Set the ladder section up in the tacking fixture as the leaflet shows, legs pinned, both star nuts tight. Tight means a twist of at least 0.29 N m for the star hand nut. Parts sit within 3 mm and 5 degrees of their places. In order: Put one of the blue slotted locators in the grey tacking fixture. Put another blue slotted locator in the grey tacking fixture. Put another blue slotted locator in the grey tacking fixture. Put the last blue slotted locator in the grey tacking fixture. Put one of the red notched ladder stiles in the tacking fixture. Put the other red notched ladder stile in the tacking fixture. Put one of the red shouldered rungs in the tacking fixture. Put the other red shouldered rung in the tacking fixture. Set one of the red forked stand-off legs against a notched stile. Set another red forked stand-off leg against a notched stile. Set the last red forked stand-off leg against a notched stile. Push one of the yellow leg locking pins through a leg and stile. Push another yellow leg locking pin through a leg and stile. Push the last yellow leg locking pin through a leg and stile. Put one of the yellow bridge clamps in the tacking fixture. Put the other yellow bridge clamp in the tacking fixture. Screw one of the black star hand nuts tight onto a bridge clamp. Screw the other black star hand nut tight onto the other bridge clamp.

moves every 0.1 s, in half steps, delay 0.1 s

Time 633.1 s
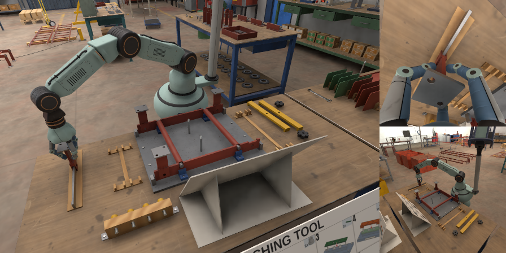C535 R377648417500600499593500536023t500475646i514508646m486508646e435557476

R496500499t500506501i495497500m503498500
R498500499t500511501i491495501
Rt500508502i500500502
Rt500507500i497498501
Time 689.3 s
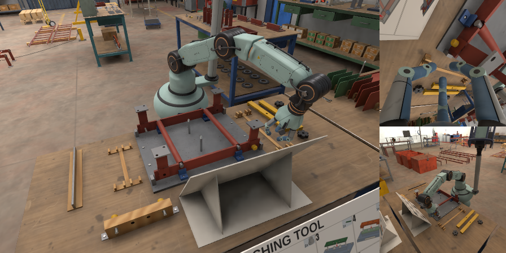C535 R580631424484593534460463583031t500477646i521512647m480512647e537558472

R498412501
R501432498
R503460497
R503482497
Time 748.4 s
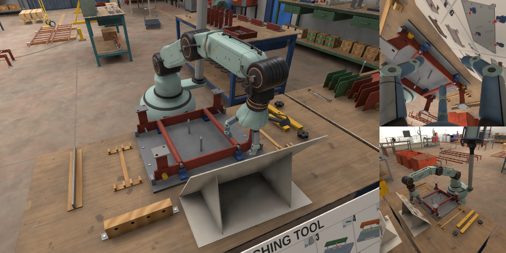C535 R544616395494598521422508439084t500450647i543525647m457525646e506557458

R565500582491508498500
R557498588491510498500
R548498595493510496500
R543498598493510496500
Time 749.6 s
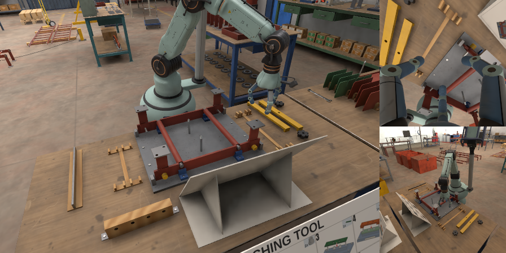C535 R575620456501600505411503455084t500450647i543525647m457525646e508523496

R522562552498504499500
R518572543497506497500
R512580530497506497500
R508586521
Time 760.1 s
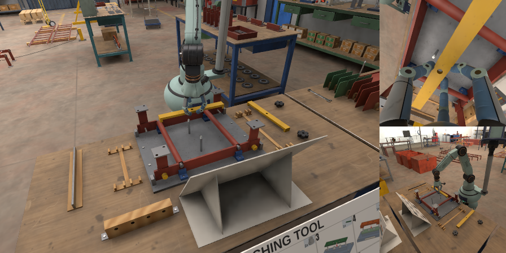C535 R499629460497600509533510406032t500474649i518514645m482514645e505514526

R498526499500496500500
R500516500
R500510500
hold
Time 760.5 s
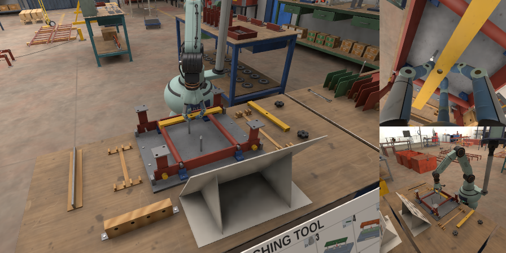C535 R498636460497600509536510407032t500474649i518514645m482514645e505516521

hold
hold
R493504512
R486510524504500501500
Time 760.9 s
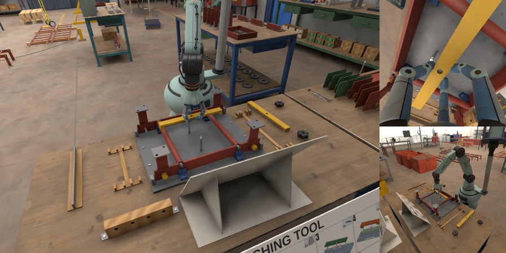C535 R498636460497600509536509407032t500474649i518514645m482514645e505517521

R484514527
R487516522504500501500
R493516514
R497516505
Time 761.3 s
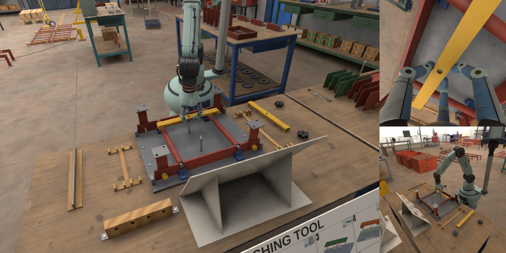C535 R495641466496599512536513407032t500474649i518514645m482514645e504517520

R500516500
R500516500
R500516500
R500516500
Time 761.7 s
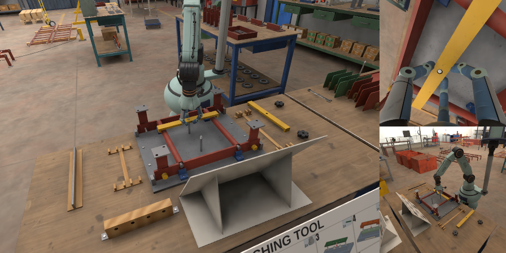C535 R495645466496599512536513407032t500474649i518514645m482514645e504518517

hold
R501498502
R501496502
hold
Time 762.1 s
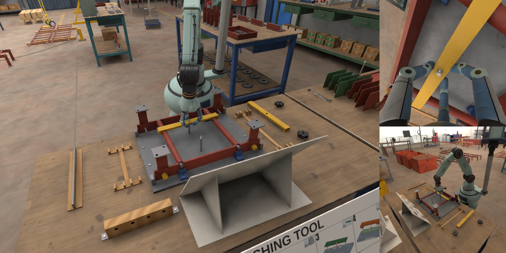C535 R495647466496599512536513407032t500474649i518514645m482514645e504519516

R500500500t500513496i496494498m503494498
Rt500504498i499497499m501498499
Rt500499500i501501500m499501500
Rt500497499i503501500m497501500
Rt500495499i505502500m495502500
Rt500483497i518507501m482507501
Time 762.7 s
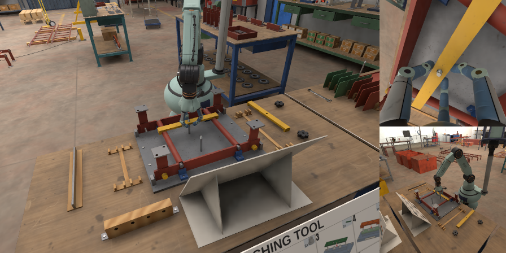C535 R495647466496599512536513407036t500472650i519515645m481516645e504519516

Rt500486498i521508501m480508501
Rt500492498i514505501m486504501
Rt500500499i503500500m497500500
Rt500502500m502498501
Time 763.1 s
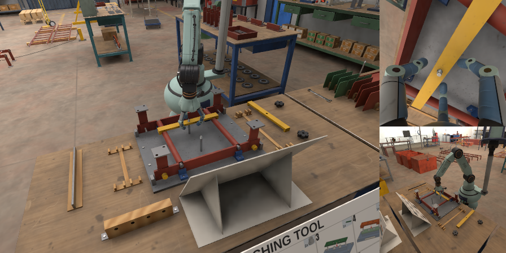C535 R495647466496599512536513407070t500458647i537522646m463522646e504519516

Rt500502500i497498500
hold
hold
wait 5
R500478500t500490500i509505501m491505500
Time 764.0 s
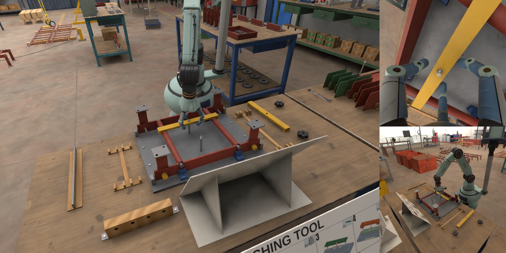C535 R495647466496599512536513407064t500460647i534520646m466520647e504519516

R502458499500502500500
R511452503500506500500i508504500
R523456508500510500500
R536462511498512501500
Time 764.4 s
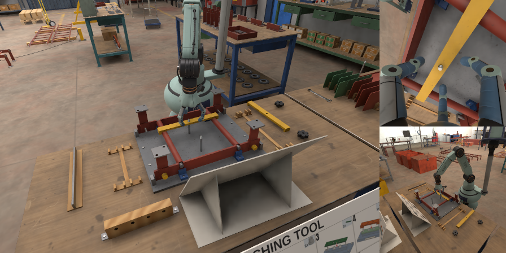C535 R496640466496599512534513407082t500451647i542524647m458525647e504517521

R546472517499514502500
R557482520499518502500
R568486523498522501500
R584488527498530501500
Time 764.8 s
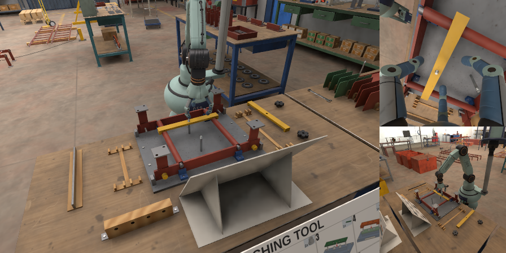C535 R506634470496599511523512403084t500450647i543525646m457525647e507513528

R596494533498536501500
R600496535496540501500
R602498535496544499500
R604500534496546499500
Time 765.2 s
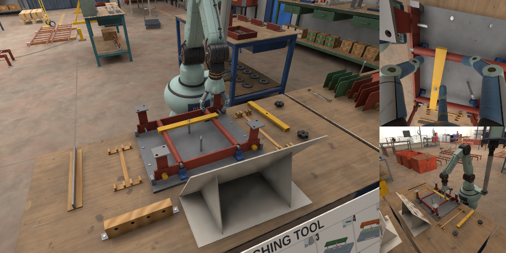C535 R526632476497599509497509400084t500450647i543525646m457525647e512511534

R602502535496548499500
R602502535496550499500
R602500535498548499500
R604500534497548497500
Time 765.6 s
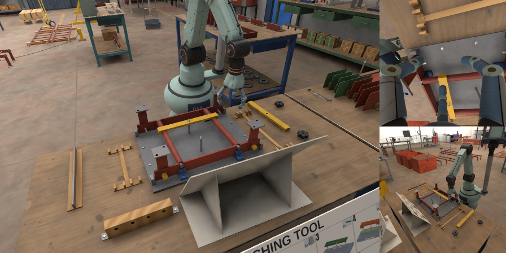C535 R549632484499600507461505408084t500450647i543525646m457525647e516511536

R604500532497546497500
R591502530498540499500
R577506525498534499500
R561508519499526496500
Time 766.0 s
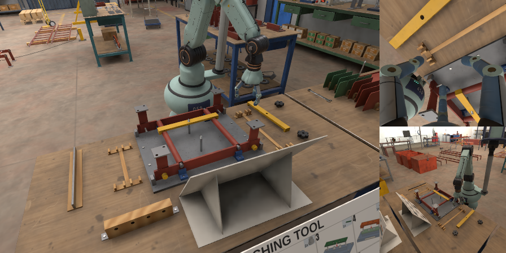C535 R571632491500600504433503426084t500450647i543525646m457525647e523513536

R548508516499520498500
R545512515499518498500
R548518516499518498500
R552524515499520498500
